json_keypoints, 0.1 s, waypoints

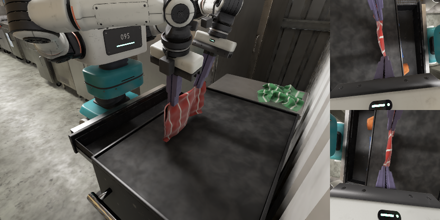R 502 -141 1115, -17 21 -96, 98 -1 -18, 2. L 503 13 1116, -18 -21 -96, -98 0 18, 2. Base. Camera 780 -538 1382, -52 67 -53, 79 61 0
{"right": {"points": [522.7, -165.7, 1230.8, 490.9, -140.6, 1117.3, 512.8, -140.7, 1113.3]}, "left": {"points": [524.2, 38.1, 1231.6, 491.9, 12.7, 1118.3, 514.0, 12.7, 1114.2]}, "base": [0.0, 0.0, 0.000]}

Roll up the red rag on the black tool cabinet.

{"right": {"points": [546.7, -164.1, 1247.4, 520.6, -139.3, 1132.5, 540.4, -139.4, 1129.7]}, "left": {"points": [548.2, 38.0, 1238.6, 518.9, 13.7, 1124.1, 544.2, 13.6, 1120.5]}, "base": [0.4, 0.0, 0.000]}
